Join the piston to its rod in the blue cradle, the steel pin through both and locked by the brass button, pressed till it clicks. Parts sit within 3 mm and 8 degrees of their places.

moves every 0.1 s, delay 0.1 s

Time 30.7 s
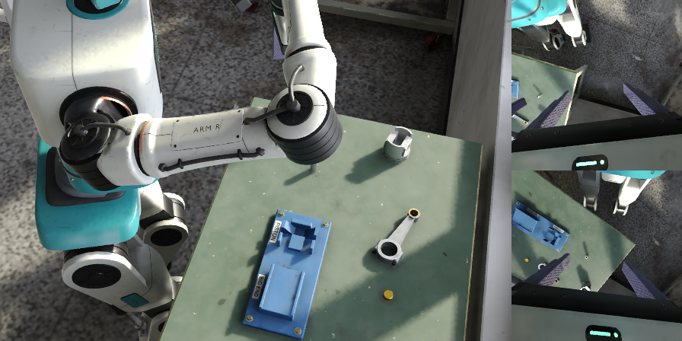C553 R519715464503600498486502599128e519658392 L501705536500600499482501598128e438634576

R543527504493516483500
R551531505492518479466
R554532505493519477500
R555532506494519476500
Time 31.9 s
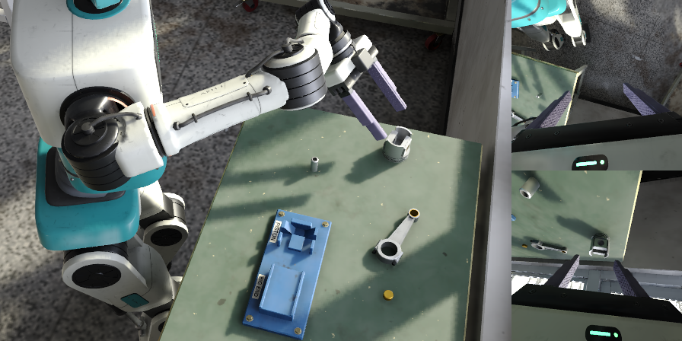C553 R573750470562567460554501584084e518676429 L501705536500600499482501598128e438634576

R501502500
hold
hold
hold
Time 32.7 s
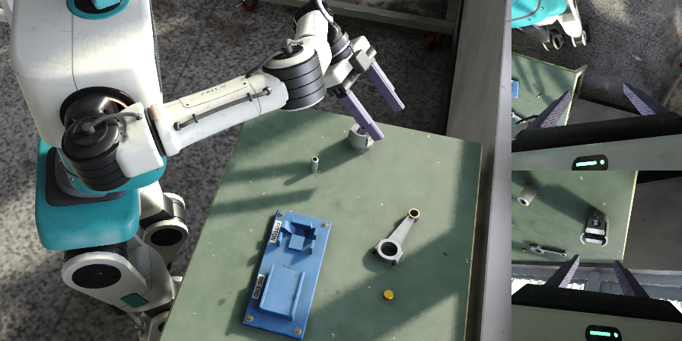C553 R569750472559571462554500584084e518675428 L501705536500600499482501598128e438634576

R468502513506501510500
R475505511505501508500
R485506506503501505500
R494506502
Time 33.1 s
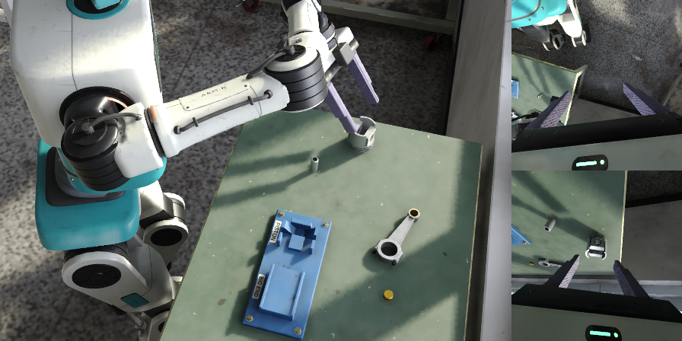C553 R557751477549581468555500583084e518675427 L501705536500600499482501598128e438634576

R498504501
hold
hold
hold
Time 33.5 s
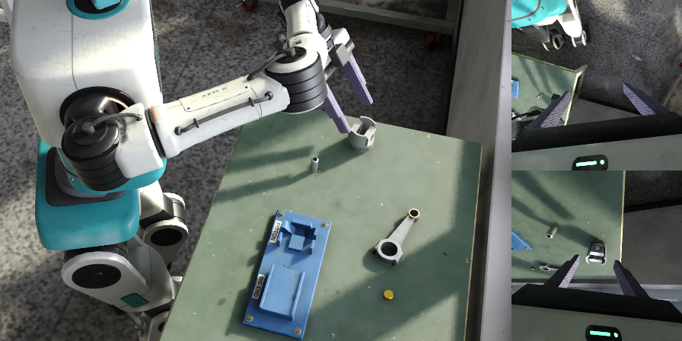C553 R556753478548582468555500583084e518675428 L501705536500600499482501598128e438634576

hold
R502503499
R503508498
R504515497
R504520496
R504522496
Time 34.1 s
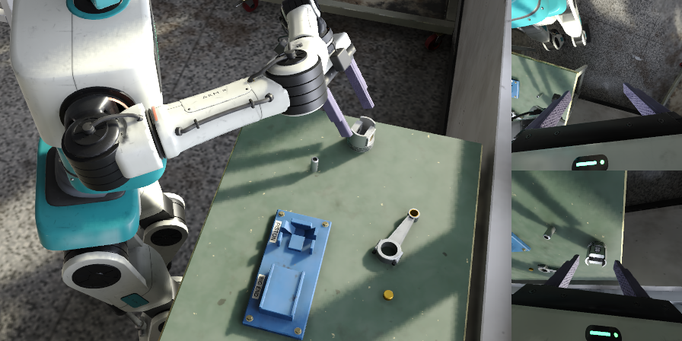C553 R557757477548582468555500583084e519678427 L501705536500600499482501598128e438634576

R505522496501499500500
R504517497
R502510498
R501504500
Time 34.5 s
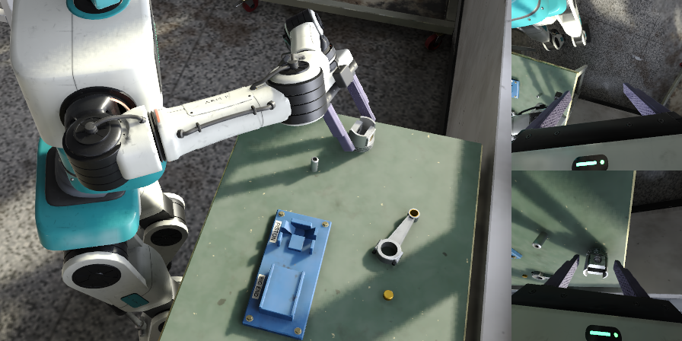C553 R559766475548582469555499584084e519682427 L501705536500600499482501598128e438634576

R501501500
hold
R500500500500500500460
R500500500500500500460
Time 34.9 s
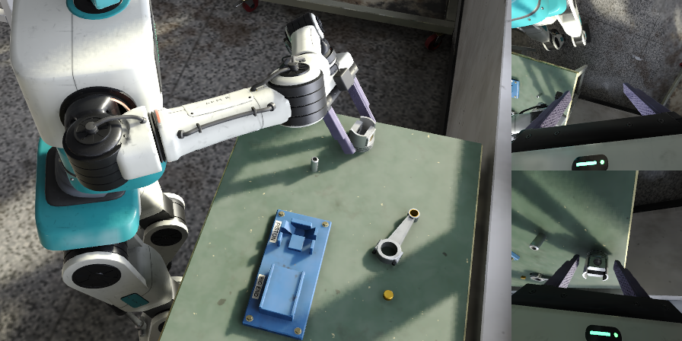C553 R559766475548582469555499584084e519683427 L501705536500600499482501598128e438634576

R500500500500500500460
R500500500500500500467
hold
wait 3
R500495500
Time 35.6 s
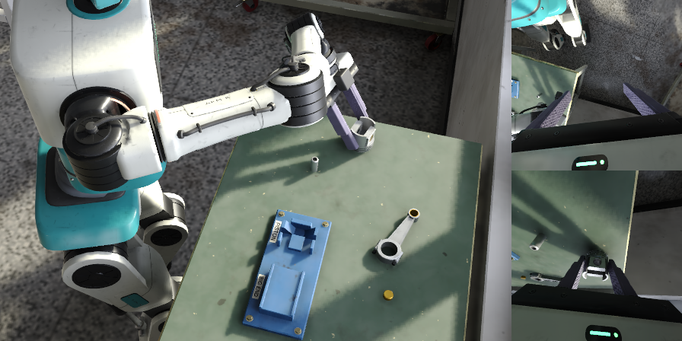C553 R559766475548582469555499584056e519683427 L501705536500600499482501598128e438634576

R499490499501501500500
R496485493506503500500
R493484486511505500500
R489487478517508500500
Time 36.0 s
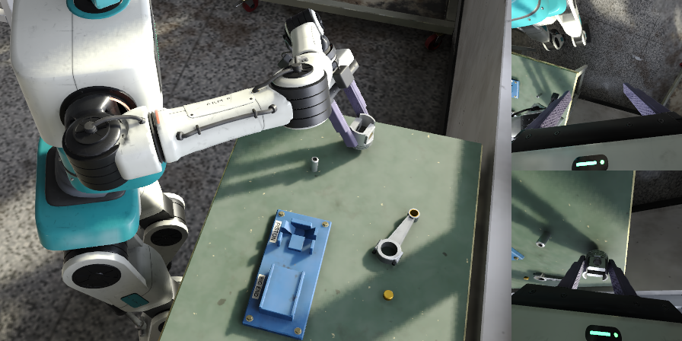C553 R558761472547584475558492581055e521678419 L501705536500600499482501598128e438634576

R485491473522511501500
R483493470525512502500
R482495468525513503500
R481495468526513504500
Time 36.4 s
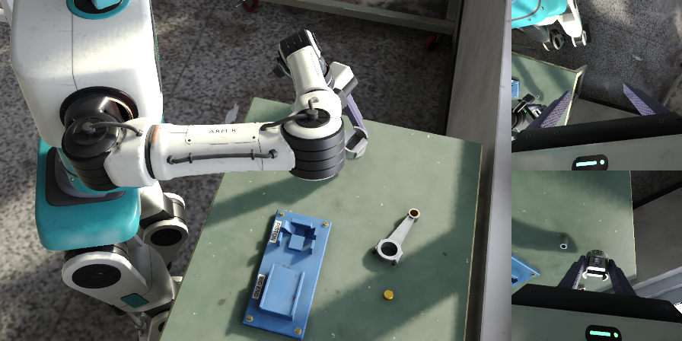C553 R551757460544590499571467563055e523676388 L501705536500600499482501598128e438634576

R480495468526513505500
R480495467526513507500
R481494468525513508500e458510425
R482493468525513509500
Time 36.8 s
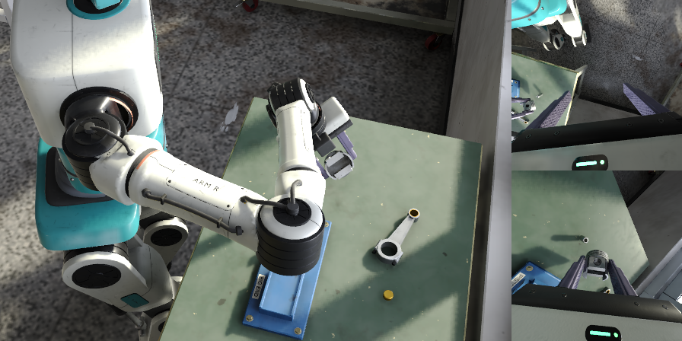C553 R542755445538589527584455531055e509681354 L501705536500600499482501598128e438634576

R481493467525513510500
R481494467524512511500
R481493467524511512500
R481492467524511514500
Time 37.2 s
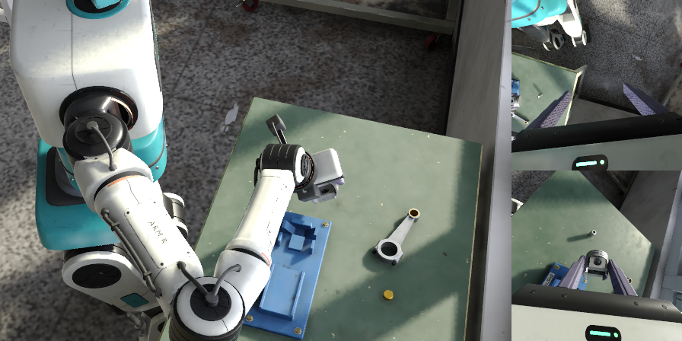C553 R534752431531580552593464500056e480685330 L501705536500600499482501598128e438634576

R481493466524511515500
R482496467523510515500
R484499469521508514500e450501493
R488503476517506511500e468503498
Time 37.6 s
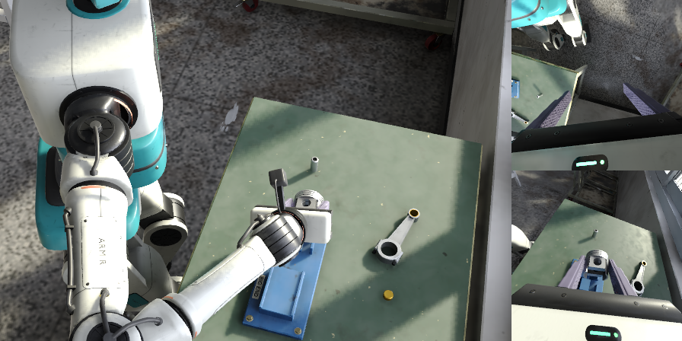C553 R526750417524564573597490477056e453685323 L501705536500600499482501598128e438634576

R492506485512504508500
R495508493506502504500
R497508498
hold
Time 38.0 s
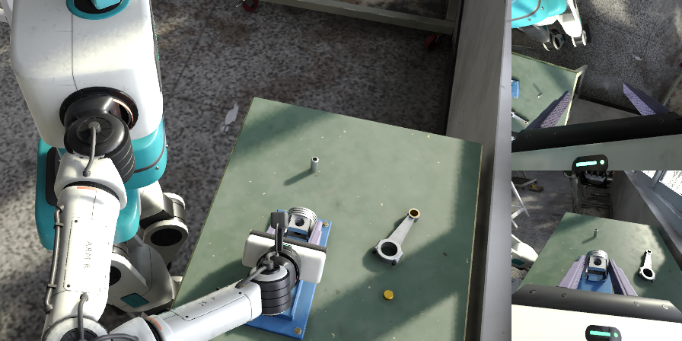C553 R524753413523557579596499472055e449686322 L501705536500600499482501598128e438634576

hold
hold
hold
hold
R500504502
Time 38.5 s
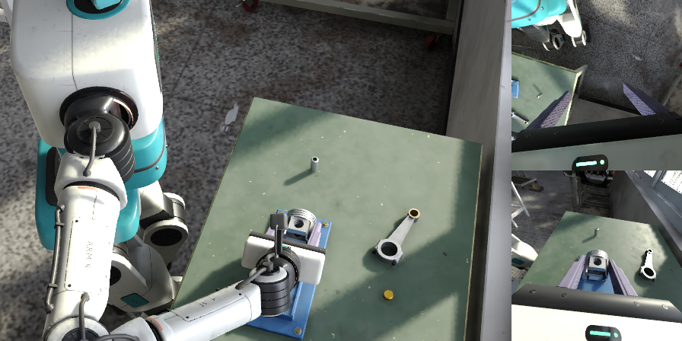C553 R523753413523557579596500472055e449686322 L501705536500600499482501598128e438634576

R500509503
R500512504
R500512504
R501509503
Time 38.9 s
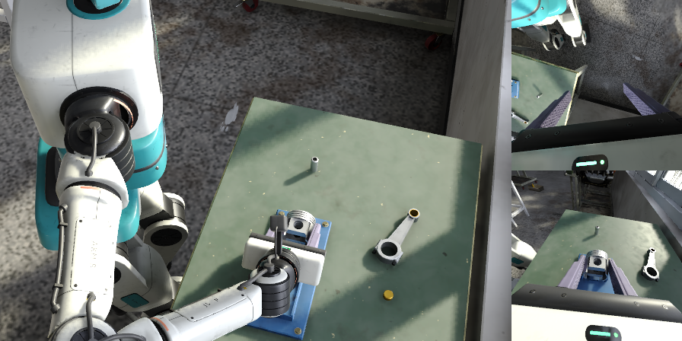C553 R523757414523557579596500472055e453686322 L501705536500600499482501598128e438634576

R501505501500500501518
R500502501
hold
hold
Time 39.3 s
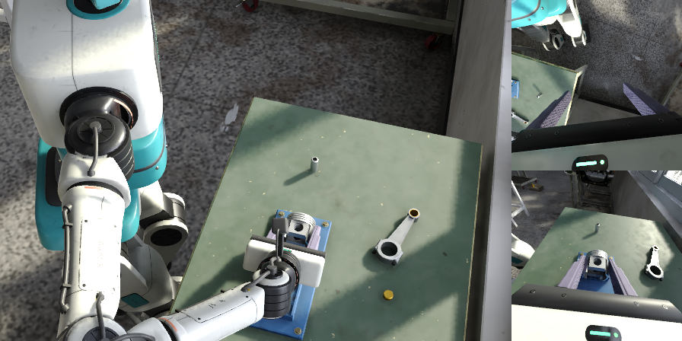C553 R524759414522557579596500472057e454686323 L501705536500600499482501598128e438634576

hold
hold
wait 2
R501495500
R501489499
